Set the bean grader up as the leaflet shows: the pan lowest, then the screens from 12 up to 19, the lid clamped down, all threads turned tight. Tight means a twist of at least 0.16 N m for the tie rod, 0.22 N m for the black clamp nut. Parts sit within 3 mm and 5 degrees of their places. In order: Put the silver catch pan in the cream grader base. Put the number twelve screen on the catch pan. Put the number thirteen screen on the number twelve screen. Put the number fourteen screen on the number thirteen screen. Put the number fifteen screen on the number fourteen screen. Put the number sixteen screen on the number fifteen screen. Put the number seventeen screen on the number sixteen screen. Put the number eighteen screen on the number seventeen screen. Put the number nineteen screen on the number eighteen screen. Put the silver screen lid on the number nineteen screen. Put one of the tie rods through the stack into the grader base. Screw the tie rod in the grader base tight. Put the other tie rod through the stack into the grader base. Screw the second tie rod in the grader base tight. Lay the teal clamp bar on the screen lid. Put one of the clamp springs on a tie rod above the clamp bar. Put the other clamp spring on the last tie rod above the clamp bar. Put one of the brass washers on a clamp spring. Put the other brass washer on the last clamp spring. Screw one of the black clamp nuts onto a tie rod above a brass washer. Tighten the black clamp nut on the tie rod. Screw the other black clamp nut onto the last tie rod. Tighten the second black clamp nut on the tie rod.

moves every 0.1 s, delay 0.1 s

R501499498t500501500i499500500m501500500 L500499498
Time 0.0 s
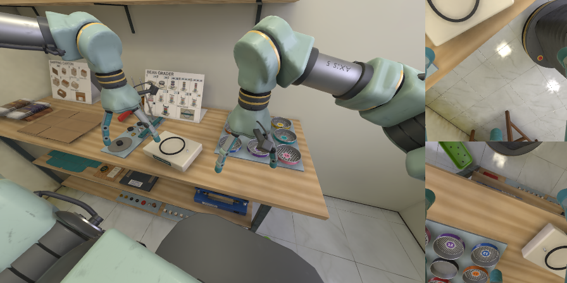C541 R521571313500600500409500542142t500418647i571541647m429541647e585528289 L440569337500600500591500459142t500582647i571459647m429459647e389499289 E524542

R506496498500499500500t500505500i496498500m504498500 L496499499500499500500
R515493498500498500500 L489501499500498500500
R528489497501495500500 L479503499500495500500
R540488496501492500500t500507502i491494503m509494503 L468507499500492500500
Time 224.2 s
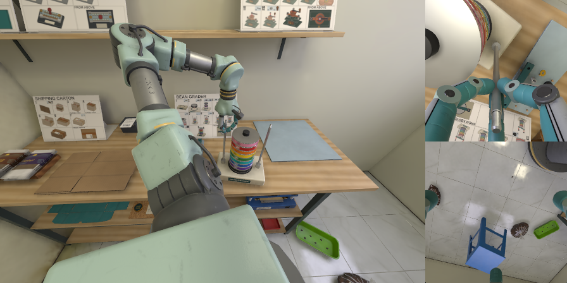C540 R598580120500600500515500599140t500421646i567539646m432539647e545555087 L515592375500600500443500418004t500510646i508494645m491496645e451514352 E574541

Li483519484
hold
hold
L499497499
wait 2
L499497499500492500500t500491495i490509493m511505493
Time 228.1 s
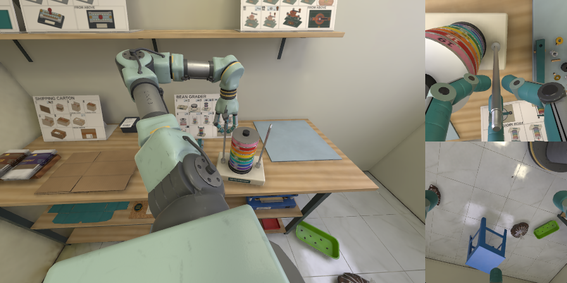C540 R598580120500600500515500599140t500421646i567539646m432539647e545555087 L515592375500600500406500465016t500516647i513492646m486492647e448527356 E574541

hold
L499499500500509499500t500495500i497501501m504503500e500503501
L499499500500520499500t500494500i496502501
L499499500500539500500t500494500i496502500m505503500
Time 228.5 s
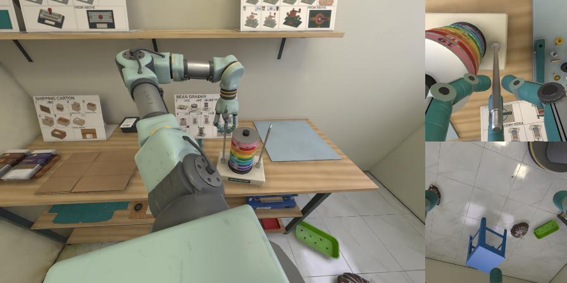C540 R598581120500600500515500599140t500421646i567539646m432539647e545555087 L515592375500600500406500467015t500515647i513492646m487492647e448528357 E574541

L499499499500554500500t500498500i495503500m505503500
L499499499500564500500t500500499i495503499m501500499
L499499500500567500500t500495498i496503498m506503497
L499499500500567500500t500487494i488508492m515507491e501493498
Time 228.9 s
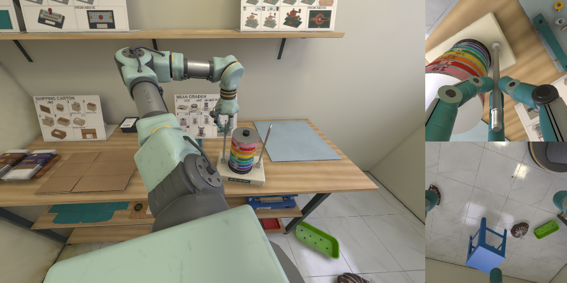C540 R598581120500600500515500599140t500421646i567539646m432539647e545556087 L515592375500600500407500536007t500512647i509494648m489495647e448525356 E574541

L499499500500568500500t500480489i481513485m523512485
L499499500500568500500t500479487i479515482m525513482
L499498500500568500500i479516483
L499498499500567499500t500480488i480516483e501495498
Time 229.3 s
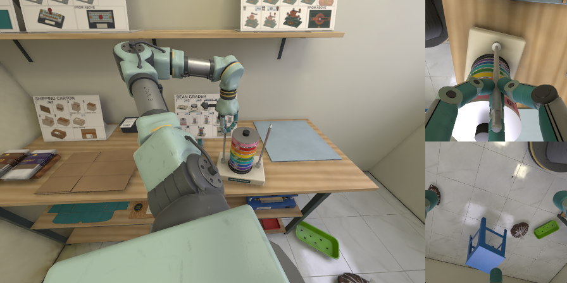C540 R598580120500600500515500599140t500421646i567539646m432539647e545555087 L515592375500600500456500590004t500510647i507494646m491496647e449523355 E574541

L499498499500567499500
L499498499500568499500
L499498499501568500500
L499498499501568500500
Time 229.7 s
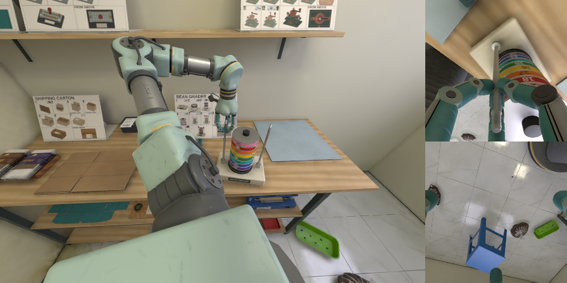C540 R598580120500600500515500599140t500421646i567539646m432539647e545555087 L515592375500600500538500593004t500510647i507493646m491496646e449520354 E574541

L499498499500568500500i481517483e502497500
L499498499500568500500
L499498499500568500500
L499498499500568500500
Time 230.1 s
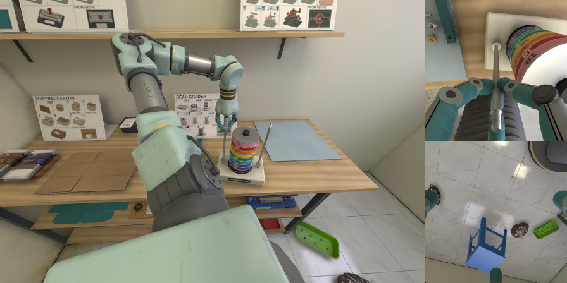C540 R598580120500600500515500599140t500421646i567539646m432539647e545555087 L515592375500600500597500522004t500510647i507494646m491496646e450518353 E574541

L499498499500567500500i481518483
L499498499500567500500
L499498499500568500500e501498500
L499498499500568500500
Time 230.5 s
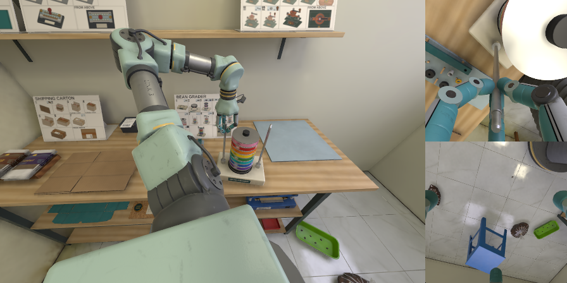C540 R598581120500600500515500599140t500421646i567539646m432539647e545555087 L515592375500600500581500442004t500510647i507494646m491496646e450516353 E574541

L499498499500568500500
L499498499500568500500
L499498499500568500500i481519483m524512483
L499498499500567500500e501498499
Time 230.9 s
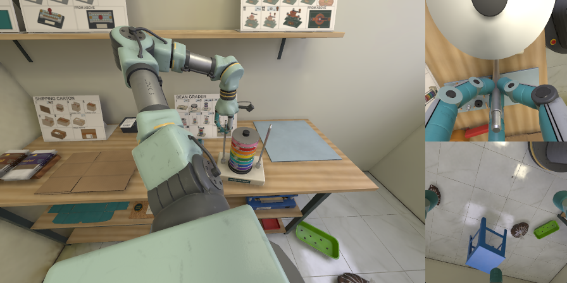C540 R598581120500600500515500599140t500421646i567539646m432539647e545556087 L515592375500600500520500402004t500510647i507494646m491496646e451515353 E574541

L499498499500563500500
L499498499500544500500
L499498499500522500500
Lt499486493i488517489m518508489
